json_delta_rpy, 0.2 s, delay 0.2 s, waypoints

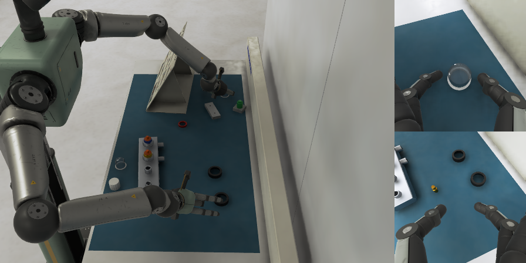R 523 -237 1042, 24 67 -71, 94 -34 1, 46, tips 0 -32 144, 23 102 129, 0 31 146, -23 102 129. L 662 531 930, 33 67 -67, 89 -46 -2, 58, tips 0 38 145, 23 -102 129, 0 -37 147, -23 -103 129. Base. Camera 583 -1103 2095, -3 75 -66, 100 2 -1

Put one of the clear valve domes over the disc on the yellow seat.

{"right": {"position": {"x": -0.1, "y": -0.5, "z": -0.2}, "rotation": {"roll": 0.2, "pitch": 0.1, "yaw": 0.3}, "grip": 0.37, "thumb": {"thumb_x": 0.0, "thumb_y": -1.3, "thumb_z": -0.1}, "index": {"index_x": 0.0, "index_y": 0.1, "index_z": -0.1}, "middle": {"middle_x": 0.0, "middle_y": 0.6, "middle_z": -0.1}, "ring": {"ring_x": 0.0, "ring_y": 0.1, "ring_z": -0.1}}, "left": {"position": {"x": -0.5, "y": 0.2, "z": -1.1}, "grip": 0.28, "thumb": {"thumb_x": 0.0, "thumb_y": -12.4, "thumb_z": 0.0}, "index": {"index_x": 0.0, "index_y": 0.0, "index_z": -0.1}, "middle": {"middle_x": 0.0, "middle_y": 12.6, "middle_z": 0.0}, "ring": {"ring_x": 0.0, "ring_y": 1.1, "ring_z": 1.2}}, "base": {"forward": 0.4, "left": -0.2, "turn_left": 0.0}}
